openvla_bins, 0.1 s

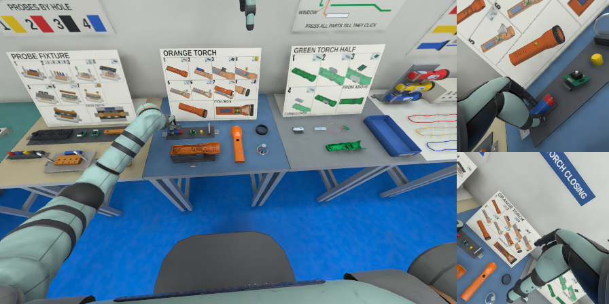R 32 -250 274, -1 56 83, -6 -83 56, 61, tips 13 -11 103, 13 89 104, 5 37 62. L -247 -96 700, 0 55 83, 7 83 -55, 7, tips 13 -25 104, 13 -53 105, 5 -37 62. Base. Head -4 48. Camera 1349, 1 -56 -83

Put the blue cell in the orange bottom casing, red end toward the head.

128 128 128 128 128 128 191 128 128 128 128 128 128 128 128 128 128 127 127 128 128 128 0 128 126 127 128 129 127 128 128 128 128 128 128 128 128
